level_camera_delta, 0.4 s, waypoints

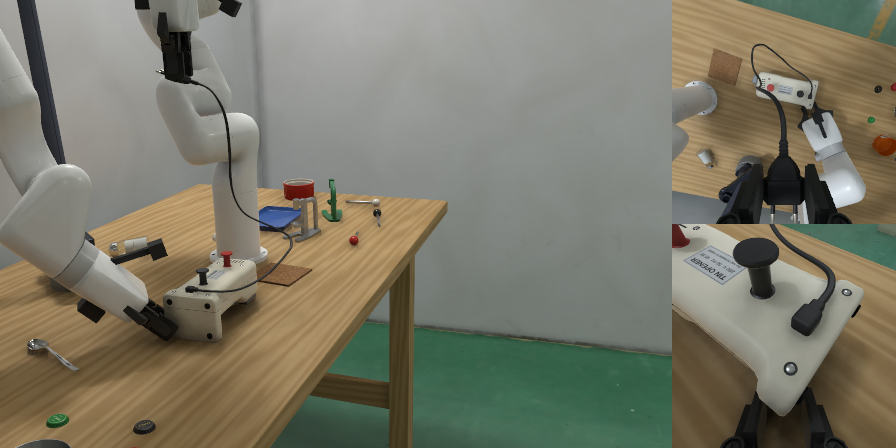R -297 471 1049, 67 71 23, 33 0 -94, 29. L -253 64 1142, 1 100 -1, -10 -1 -99, 34. Camera 502, -1 28 96, 100 2 0

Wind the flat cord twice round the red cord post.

R500499500501499500471 L446440562501501500466
